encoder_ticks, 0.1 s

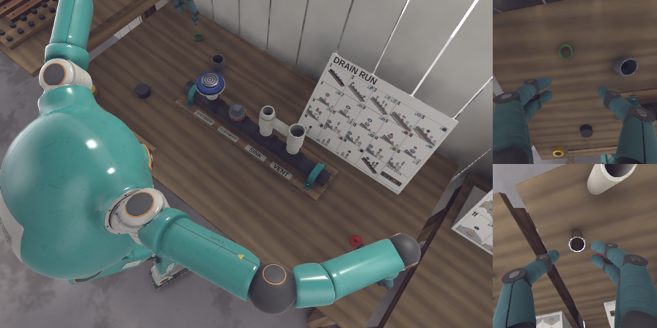R joints 117 97 -106 63 114 -77 -105, 505 -615 115, 1 1 -100, -3 100 1, 47, tips 0 -33 145, 12 32 147, -12 32 147. L joints 135 83 -118 69 -64 79 -78, 585 463 165, 1 0 -100, 9 -100 1, 69, tips 0 44 145, 12 -43 146, -12 -42 146. Torso joints 354. Base. Camera 128 -568 1101, 26 37 -89, 82 -57 1
3375,3149,842,2762,3342,1171,849,47,0,-33,145,12,32,147,-12,32,147,3588,2989,709,2833,1324,2946,1159,69,0,44,145,12,-43,146,-12,-42,146,354,0,0,2048

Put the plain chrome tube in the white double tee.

3356,3149,841,2772,3347,1193,851,38,0,-26,144,12,26,146,-12,26,146,3588,2989,709,2833,1324,2947,1159,70,0,44,145,12,-43,146,-12,-43,146,354,0,0,2048
